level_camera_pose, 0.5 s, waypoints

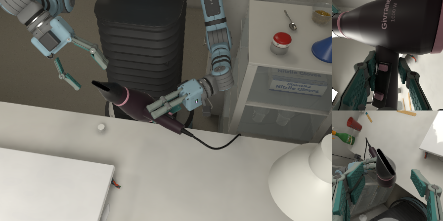R -186 577 571, 63 71 -32, -78 55 -30, 82. L -19 738 568, -86 15 -49, 10 99 12, 35. Camera 891, 1 79 62, 100 -1 0
R454644393563571468422555470082 L495685392414515451510599512035

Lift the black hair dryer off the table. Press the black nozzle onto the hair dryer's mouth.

R449645396561573469421553471082 L498685391425523438496592539000
